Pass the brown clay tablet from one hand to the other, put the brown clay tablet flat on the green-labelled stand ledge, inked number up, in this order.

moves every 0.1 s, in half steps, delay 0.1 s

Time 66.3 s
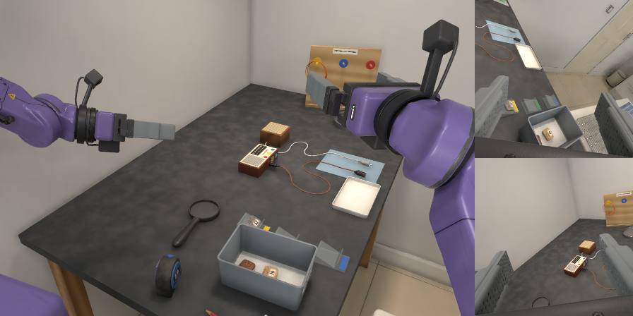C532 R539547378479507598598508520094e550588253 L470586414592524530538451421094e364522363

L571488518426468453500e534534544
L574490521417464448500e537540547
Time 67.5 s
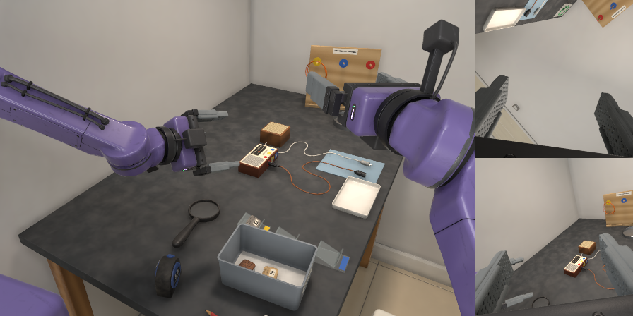C532 R539547378479507598598508520094e550588253 L499597421575528560472432568094e381546383

L546576459341416447500e555582516
L543564467337396447500
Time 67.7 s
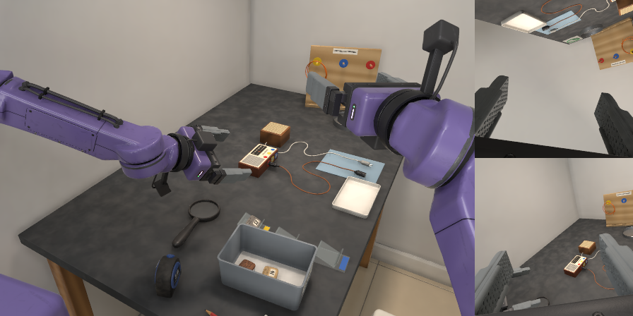C532 R539547378479507598598508520094e550588253 L502604418570542558452468582094e384553385

L532562473334374451500
L514568470335358459500
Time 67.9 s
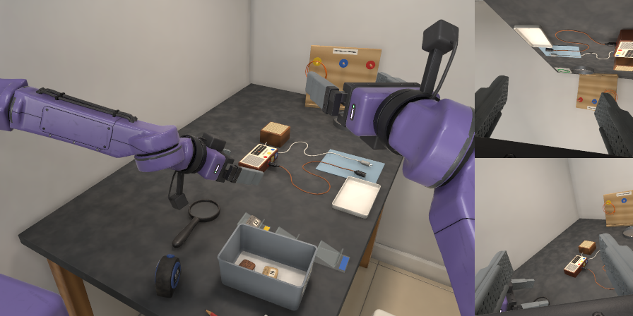C532 R539547378479507598598508520094e550588253 L505609416563556553431509572094e389559386

L496576458341352472500
L484576446352358484500
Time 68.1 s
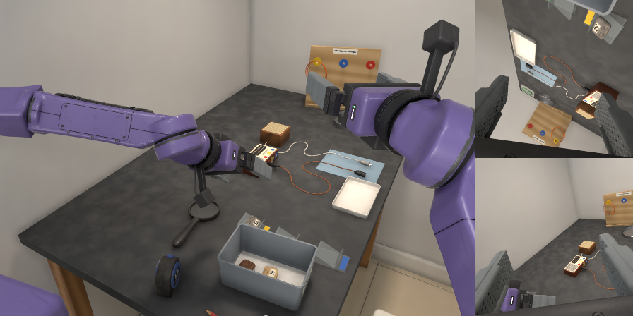C532 R539547378479507598598508520094e550588253 L507614414554571545416543533094e395564385

L478568433368372495500
L481556428384388503500
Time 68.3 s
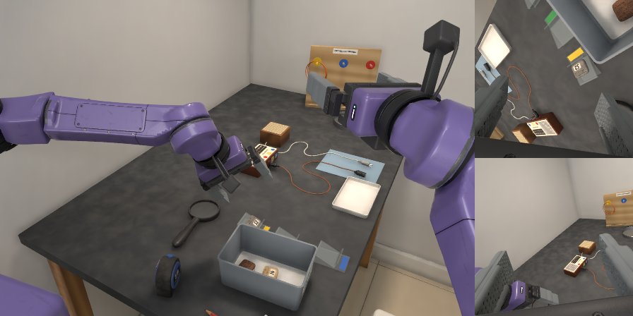C532 R540547378479507598598508520094e550588253 L507620411543585532416550480094e399569384

L485542428402406509500e531546487
L488530436418426511500e524544490
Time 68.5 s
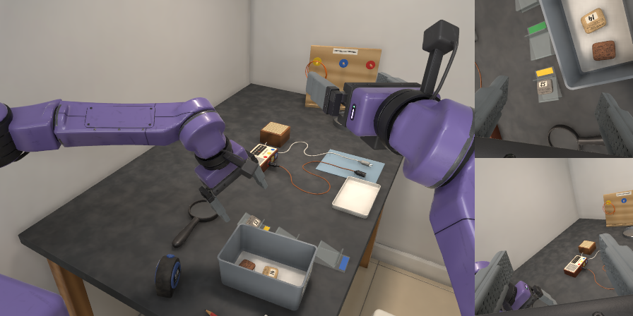C532 R539547378479507598598508520094e550588253 L505625406536592515429537440094e402573383

L494520448437446511500
L494512466457464507500
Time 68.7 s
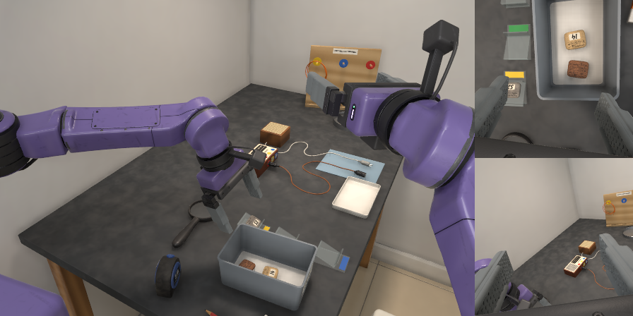C532 R539547378479507598598508520094e550588253 L504627401532595500445518419094e404576382

L498506479476480506500
hold
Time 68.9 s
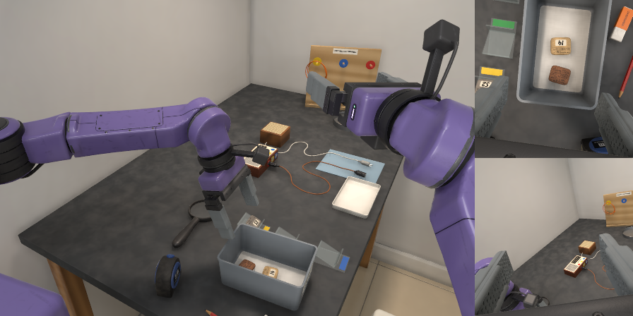C532 R539547378479507598598508520094e550588253 L503629397530595489456503410094e406579382

hold
hold
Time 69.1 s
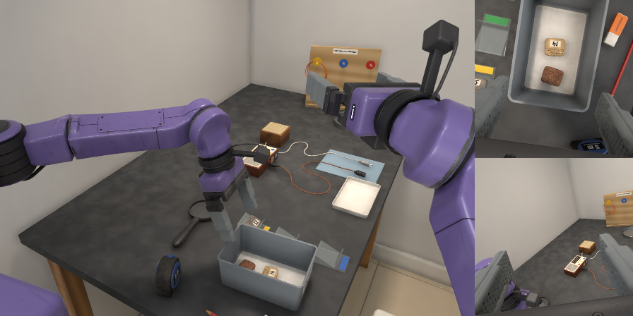C532 R539547378479507598598508520094e550588253 L503629396530595487458500409094e406579381

hold
L498502501500500500460
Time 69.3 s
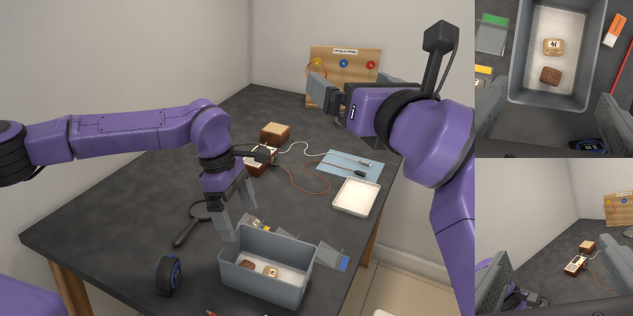C532 R539547378479507598598508520094e550588253 L503629396529595486458500409094e406579381

L500508500500500500460
L502516499500500500460
